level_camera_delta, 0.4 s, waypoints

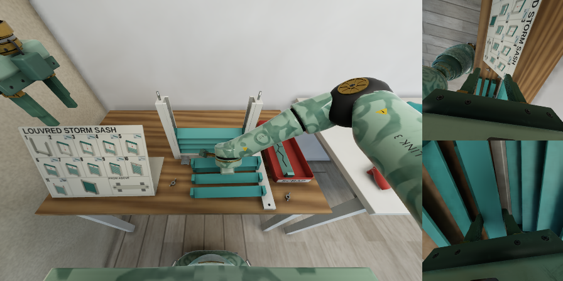R 63 532 322, 6 91 42, -2 -42 91, 42. L -336 198 251, 0 100 0, 0 0 100, 53. Base. Head 0 50. Camera 1320, 0 77 64, 100 0 0

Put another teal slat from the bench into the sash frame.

R493422500500500501490 L500500500 B500500500 E501500
